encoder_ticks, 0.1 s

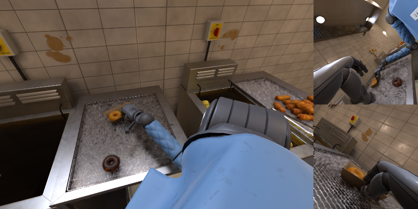R joints 0 14 20 99 8 -32 10, 523 -482 54, 52 -15 -84, 77 -34 54, 0, tips 16 38 124, 24 54 126, 6 56 125, -14 42 56. L joints 52 29 -45 90 117 -61 -64, 481 20 262, -1 -65 -76, 9 76 -65, 60, tips 16 -8 124, 27 -85 124, 6 -85 125, -13 -40 67. Torso joints 458. Camera 76 -75 611, 39 -67 -63, -86 -50 0
2051,2206,2275,3178,2141,1679,2160,0,16,38,124,24,54,126,6,56,125,-14,42,56,2637,2384,1539,3069,3381,1352,1318,60,16,-8,124,27,-85,124,6,-85,125,-13,-40,67,458

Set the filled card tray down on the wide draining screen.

2050,2205,2275,3179,2140,1679,2160,3,16,36,124,24,56,126,6,58,125,-13,41,57,2637,2384,1539,3069,3381,1352,1318,59,16,-8,124,27,-85,124,6,-85,125,-13,-40,66,458
